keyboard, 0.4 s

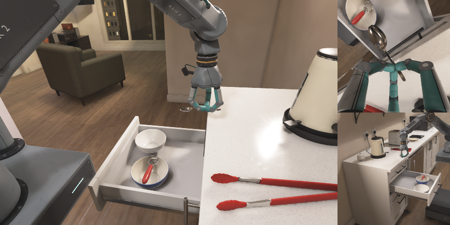R 108 315 542, 3 100 -4, 98 -2 20, 2, tips 0 -7 133, 11 6 133, -7 4 133. Camera 1257, -2 51 86, 100 5 0

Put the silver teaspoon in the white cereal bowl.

> a67 f12 w60 k3 e1 l4 x2
